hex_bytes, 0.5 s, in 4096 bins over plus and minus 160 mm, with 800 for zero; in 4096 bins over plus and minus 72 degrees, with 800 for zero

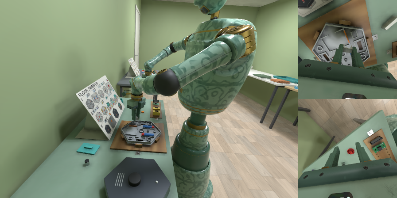R 11 392 1240, 0 100 0, 89 0 -46, 47. L -52 415 708, -2 100 0, 61 1 79, 24. Base. Camera 512, 2 38 92, 100 -6 0

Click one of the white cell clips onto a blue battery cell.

800800800800800800934805801804800800800FFF8A04529EB
